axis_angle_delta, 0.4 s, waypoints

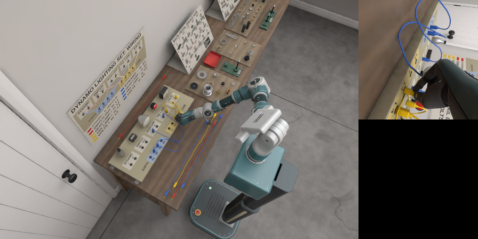R 520 -237 31, 82 -13 -56, 15 99 -1, 0, tips 10 43 123, 16 54 126, 6 44 66, -10 41 59, -22 41 53. Base. Camera 161 444 1482, 21 -41 -89, -87 -49 2

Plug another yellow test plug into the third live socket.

position: -0.1 -0.1 0.0; rotation: -0.76 0.22 -0.61 0.6; gripper: 0.1; thumb: 0.6 -1.0 0.1; index: 0.0 0.6 0.0; middle: 0.0 -0.1 0.6; ring: 0.0 0.0 0.4; little: 0.1 -0.2 0.4
base: 0.0 0.0 0.0
